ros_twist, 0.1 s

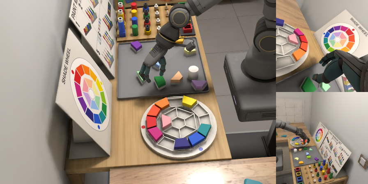R 460 105 86, -1 1 -100, 89 46 0, 37, tips 13 14 105, 17 64 106, 4 64 105. Base. Camera 468 880 865, 5 -67 -74, -100 2 -8

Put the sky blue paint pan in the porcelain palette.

twist: {linear: {x: -0.013, y: -0.281, z: -0.012}, angular: {x: 0.02, y: 0.05, z: -1.43}}
gripper: {position: 0.037}
thumb: {thumb_x: 0.000, thumb_y: 0.000, thumb_z: 0.000}
index: {index_x: 0.000, index_y: 0.000, index_z: 0.000}
middle: {middle_x: 0.000, middle_y: 0.000, middle_z: 0.000}
cmd_vel: {linear: {x: 0.000, y: 0.000}, angular: {z: 0.00}}
